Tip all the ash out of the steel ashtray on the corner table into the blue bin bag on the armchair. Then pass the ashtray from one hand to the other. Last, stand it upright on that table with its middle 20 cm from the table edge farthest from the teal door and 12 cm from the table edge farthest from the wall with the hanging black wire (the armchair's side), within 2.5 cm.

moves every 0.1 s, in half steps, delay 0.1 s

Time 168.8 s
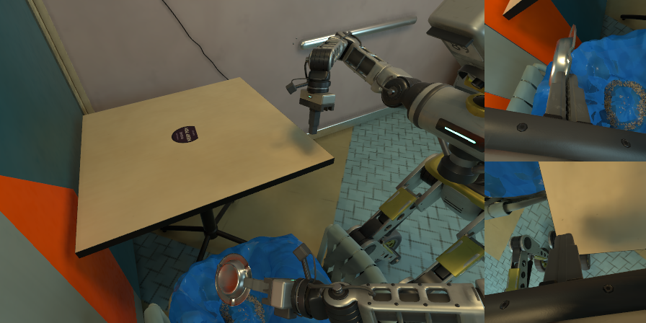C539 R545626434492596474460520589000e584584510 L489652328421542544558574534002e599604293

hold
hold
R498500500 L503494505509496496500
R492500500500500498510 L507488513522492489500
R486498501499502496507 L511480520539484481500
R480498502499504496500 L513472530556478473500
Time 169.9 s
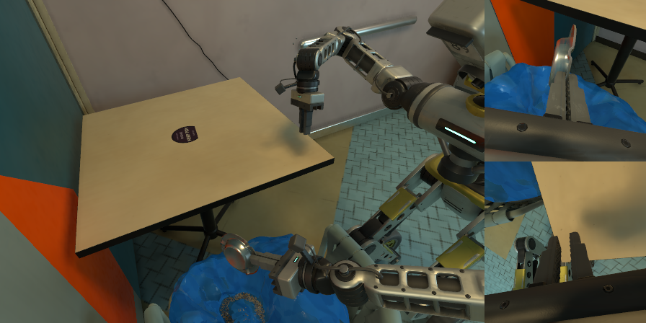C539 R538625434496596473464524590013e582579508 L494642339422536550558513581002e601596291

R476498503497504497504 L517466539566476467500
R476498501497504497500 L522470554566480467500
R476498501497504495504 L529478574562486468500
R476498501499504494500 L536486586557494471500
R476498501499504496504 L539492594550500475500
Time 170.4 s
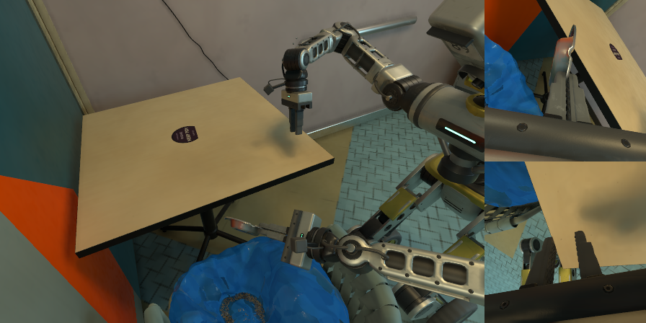C539 R531625435500596471468528591025e579575505 L499634354421529555533445577002e603597289

R476498503497504497500 L541498600545504480500
R476498503497504495504 L539502602541506483500
R476498501499504494500 L539502600539506483500
R476498501499502496504 L541500600541504481500
R478498503497502495500 L541500600541504481500
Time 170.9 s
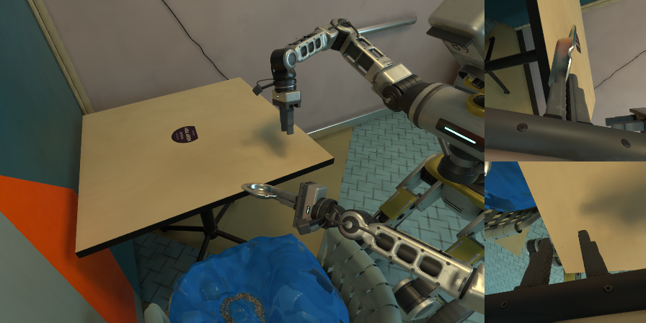C539 R525624435504595469473531591033e576571501 L510633381428518567519412544002e601617294

R476500503497504495504 L540500598539506483500
R476498501497504497500 L537498594539506483500
R480498500499504496500 L535498584535504484500
R486498501499502496500 L526500564526504488500
R490498502 L517500541517502494500
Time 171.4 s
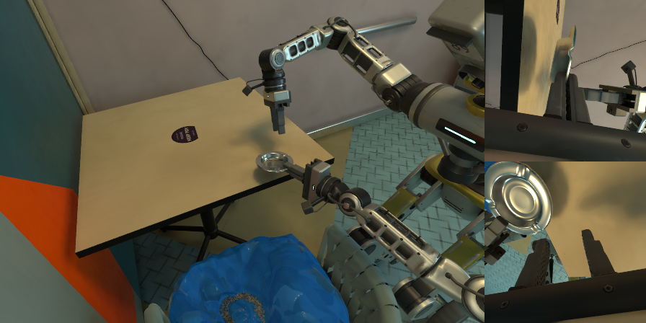C539 R518623436507594467478534591041e572569497 L521633407433504574503400508002e603643311

L508500519510500498500
R498500500500502500500 L501500506
hold
L500500500
R500504498
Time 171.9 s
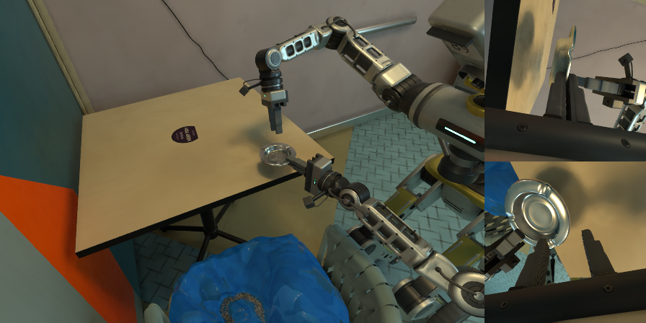C539 R517623436508594466479535591041e571568497 L523633413434500575500400500002e604648317

R492516493
R485532487
R484544483
R485548481
R493536485
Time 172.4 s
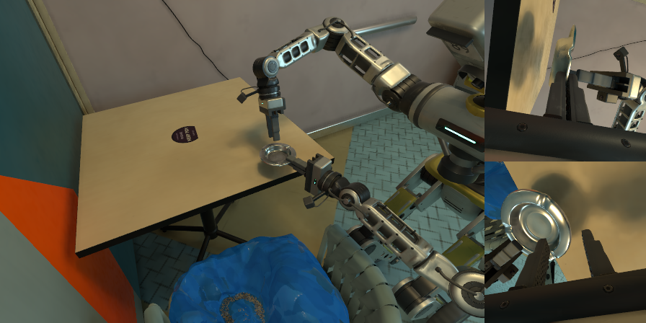C539 R514630433508594466479535591041e568569494 L523633413434500575500400500002e604648317

R500522492
R502510498
hold
hold
R500498500500500500496
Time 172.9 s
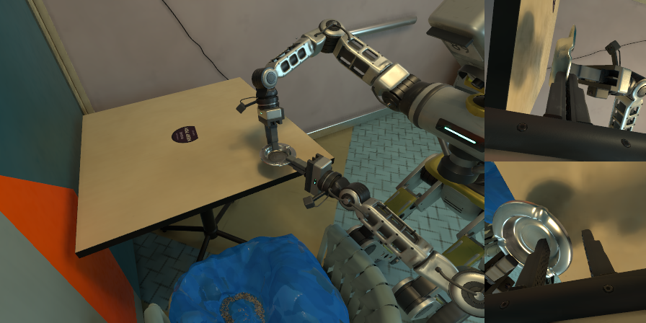C539 R513635431508594466479535591041e566570492 L523633413434500575500400500002e604648317

hold
hold
R500500500500500500496
hold
R500500500500500500496
